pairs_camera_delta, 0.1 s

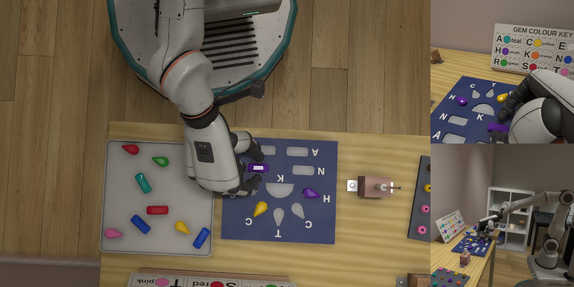R 80 48 972, 52 11 85, -12 99 -5, 10, tips 21 44 177, 22 89 178, 9 62 104, -14 57 90, -31 56 81. Base. Camera 1011, 0 -7 -100

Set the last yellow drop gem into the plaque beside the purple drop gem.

position x=+0 y=+0 z=-12 grip=-1 thumb thumb_x=+0 thumb_y=+0 thumb_z=+0 index index_x=+0 index_y=+0 index_z=+0 middle middle_x=+0 middle_y=+0 middle_z=+2 ring ring_x=+0 ring_y=+0 ring_z=+3 little little_x=+1 little_y=+0 little_z=+2
